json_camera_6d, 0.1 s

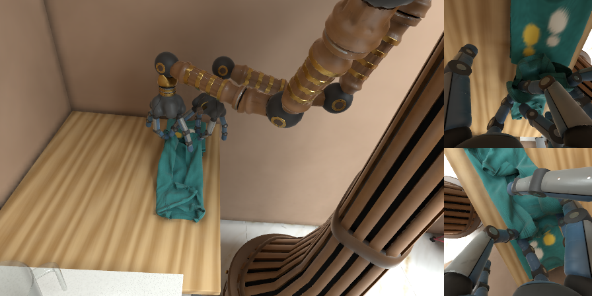R -90 -50 1140, -34 82 47, -41 -58 71, 2, tips 0 -12 176, 116 0 177, 0 10 175, -116 0 177. L -208 -48 1113, -9 80 59, 62 -41 67, 2, tips 0 13 174, 116 0 177, 0 -9 172, -116 0 177. Camera 827, 12 -77 -63
{"right": {"position": [-0.090, -0.050, 1.140], "rotation": [-0.848, -0.048, -0.528, -0.408, -0.577, 0.708], "gripper": 0.002, "thumb": [0.000, -0.012, 0.176], "index": [0.116, 0.000, 0.177], "middle": [0.000, 0.010, 0.175], "ring": [-0.116, 0.000, 0.177]}, "left": {"position": [-0.208, -0.048, 1.113], "rotation": [-0.778, -0.427, 0.461, 0.621, -0.413, 0.666], "gripper": 0.002, "thumb": [0.000, 0.013, 0.174], "index": [0.116, 0.000, 0.177], "middle": [0.000, -0.009, 0.172], "ring": [-0.116, 0.000, 0.177]}}

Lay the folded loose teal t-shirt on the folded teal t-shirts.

{"right": {"position": [-0.090, -0.057, 1.150], "rotation": [-0.848, -0.047, -0.528, -0.409, -0.577, 0.707], "gripper": 0.000, "thumb": [0.000, -0.010, 0.176], "index": [0.116, 0.000, 0.177], "middle": [0.000, 0.009, 0.174], "ring": [-0.116, 0.000, 0.177]}, "left": {"position": [-0.208, -0.056, 1.122], "rotation": [-0.778, -0.428, 0.459, 0.620, -0.413, 0.667], "gripper": 0.000, "thumb": [0.000, 0.010, 0.172], "index": [0.116, 0.000, 0.177], "middle": [0.000, -0.003, 0.169], "ring": [-0.116, 0.000, 0.177]}}
